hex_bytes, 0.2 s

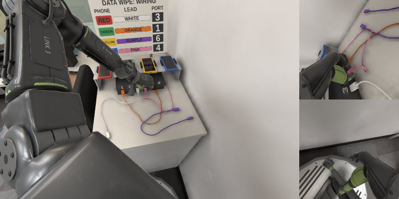R 190 1021 -190, -39 81 44, 71 57 -42, 96, tips 15 -12 123, 21 106 124, 4 106 125, -13 107 122, -28 104 102. L -23 509 498, -9 95 31, -98 -3 -19, 5, tips 15 -33 125, 16 -61 125, 6 -45 62, -10 -43 55, -22 -42 51. Base. Head 37 50. Camera 1432, 0 77 64, 100 0 0

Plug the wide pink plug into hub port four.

8008008008008008000008008008008008008008008008008008008008008008007F97FA815800800800FFF800800800800800800800800800800800800800800800800800800800800
